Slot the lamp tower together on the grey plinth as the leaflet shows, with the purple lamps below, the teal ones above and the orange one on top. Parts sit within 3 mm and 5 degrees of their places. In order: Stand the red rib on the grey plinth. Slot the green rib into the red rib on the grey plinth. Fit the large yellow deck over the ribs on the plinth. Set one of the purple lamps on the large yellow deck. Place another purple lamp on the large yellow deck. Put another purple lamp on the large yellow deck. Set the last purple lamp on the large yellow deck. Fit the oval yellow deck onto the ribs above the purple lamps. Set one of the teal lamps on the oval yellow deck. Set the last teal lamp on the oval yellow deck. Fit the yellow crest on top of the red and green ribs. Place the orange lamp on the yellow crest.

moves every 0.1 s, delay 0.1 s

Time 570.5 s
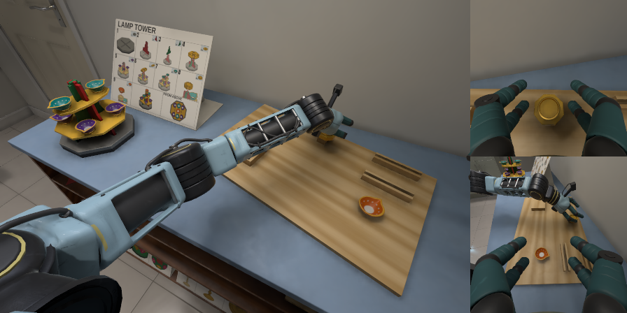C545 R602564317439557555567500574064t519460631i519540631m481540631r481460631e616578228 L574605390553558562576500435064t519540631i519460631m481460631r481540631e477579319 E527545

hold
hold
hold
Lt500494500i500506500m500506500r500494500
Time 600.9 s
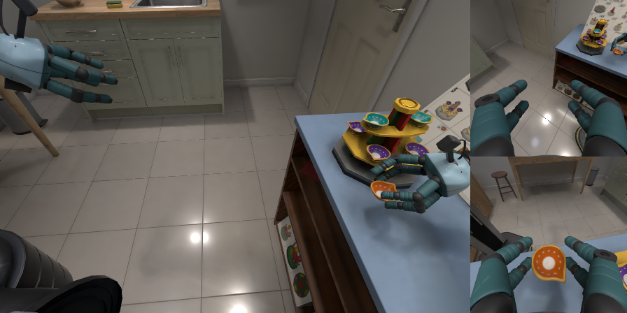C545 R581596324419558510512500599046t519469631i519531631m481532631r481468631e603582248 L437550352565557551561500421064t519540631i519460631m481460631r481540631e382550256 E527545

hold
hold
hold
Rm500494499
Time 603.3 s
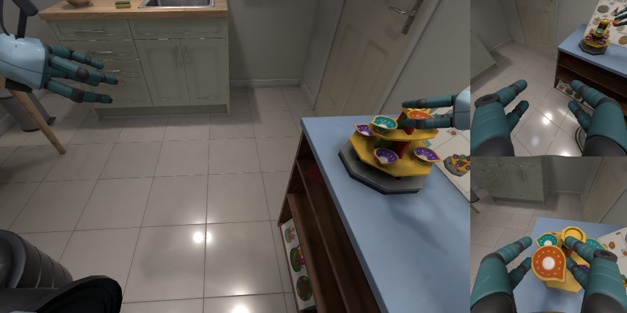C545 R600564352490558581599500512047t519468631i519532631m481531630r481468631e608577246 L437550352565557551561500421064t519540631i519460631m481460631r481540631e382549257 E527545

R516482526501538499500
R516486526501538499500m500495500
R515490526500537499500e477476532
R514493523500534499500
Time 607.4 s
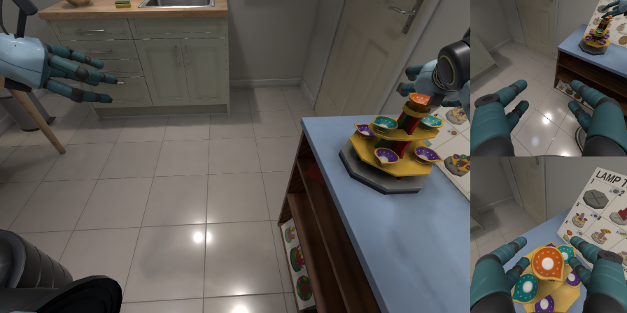C545 R610562366546558567583499444064t519460631i519540631m481540631r481460631e595567262 L437550352565557551561500421064t519540631i519460631m481460631r481540631e382549257 E527545

R513489450500486501500e536516461
R515498439500483501500e541521448
R516506432500480501500
R516511429500479500500
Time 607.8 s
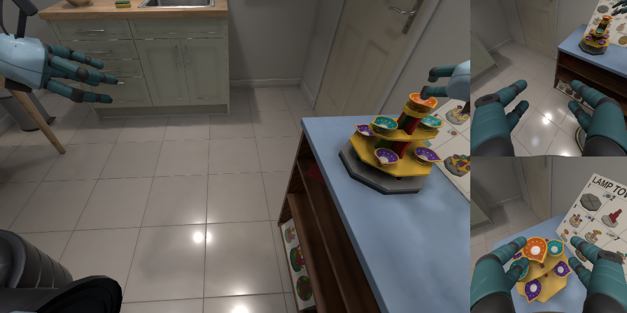C545 R613558353536557573590500456064t519460631i519540631m481540631r481460631e605571252 L437550352565557550561500421064t519540631i519460631m481460631r481540631e382550257 E527545

R516514428499479500500
R516515428499479500500
R516517428499479500500
R516518429499479500500
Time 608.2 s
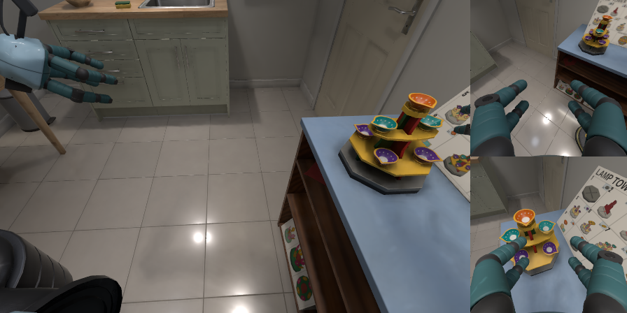C545 R618562328517557580598500480064t519460631i519540631m481540631r481460631e617580221 L437550352565557550561500421064t519540631i519460631m481460631r481540631e382550257 E527545

R515519430499479500500
R514520431499479500500
R513521432499479500500e485512435
R513523433499479500500
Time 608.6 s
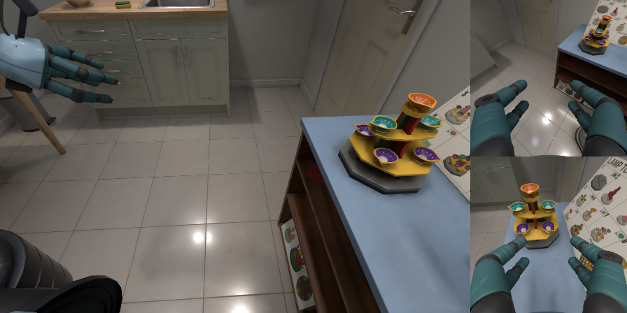C545 R622569306498557582600500503064t519460631i519540631m481540631r481460631e617581195 L437550352565557550561500421064t519540631i519460631m481460631r481540631e382550257 E527545

R514526433500479500500
R515528434499480500500
R514527438499482500500
R512524445499484500500
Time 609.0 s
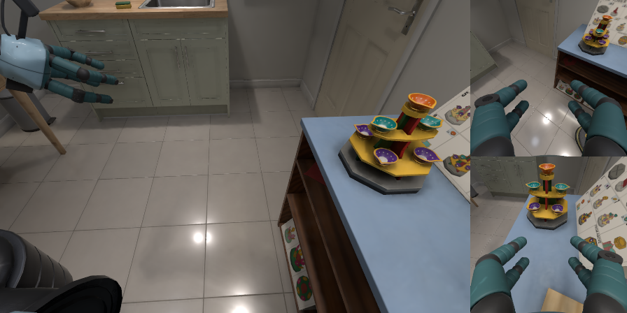C545 R626577285480557580597499525064t519460631i519540631m481540631r481460631e607592186 L437550352565557550561500421064t519540631i519460631m481460631r481540631e382550258 E527545

R509519458499487501500
R506513471499491501500
R503508484
hold
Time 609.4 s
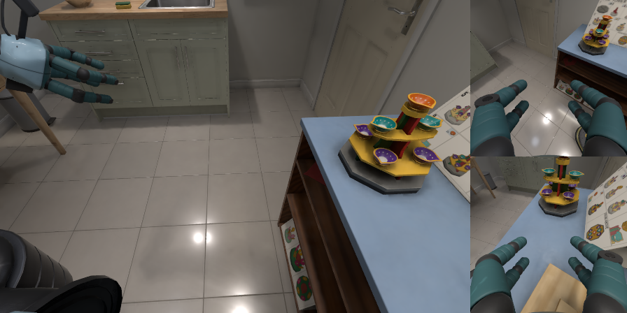C545 R629583272470556577593500537064t519460631i519540631m481540631r481460631e604595184 L437550352565557551561500421064t519540631i519460631m481460631r481540631e382550258 E527545

R500501497499499500500
hold
hold
R500500499
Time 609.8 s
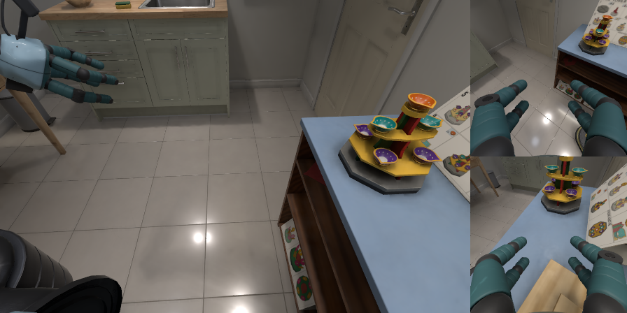C545 R629583270468557576592500539064t519460631i519540631m481540631r481460631e604595183 L437550352565557551561500421064t519540631i519460631m481460631r481540631e382550258 E527545

hold
hold
R500501500
hold
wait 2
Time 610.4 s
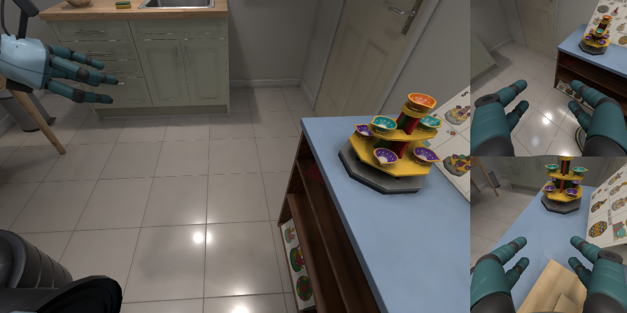C545 R629584271468557576592500539064t519460631i519540631m481540631r481460631e604595183 L437550352565557551561500421064t519540631i519460631m481460631r481540631e382550258 E527545

hold
hold
hold
hold
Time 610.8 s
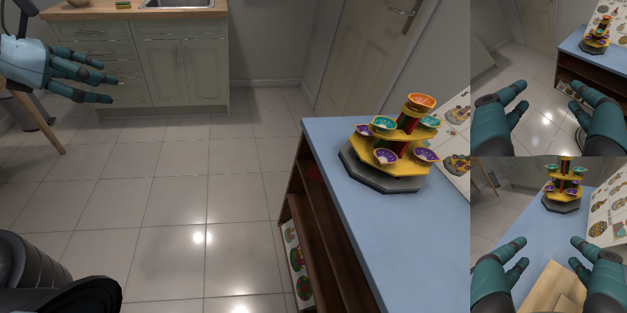C545 R629584271468557576592500539064t519460631i519540631m481540631r481460631e604595183 L437550352565557551561500421064t519540631i519460631m481460631r481540631e382550258 E527545

hold
hold
hold
hold
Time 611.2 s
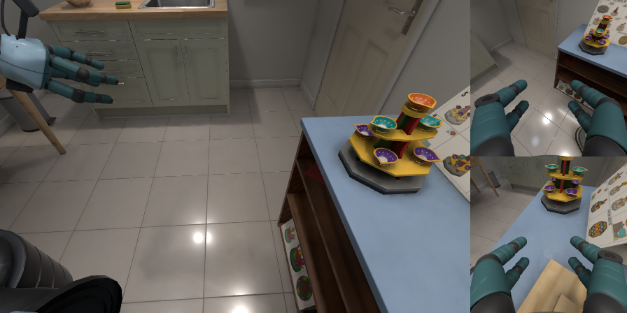C545 R629584271468557576592500539064t519460631i519540631m481540631r481460631e604595183 L437550352565557551561500421064t519540631i519460631m481460631r481540631e382550258 E527545

done
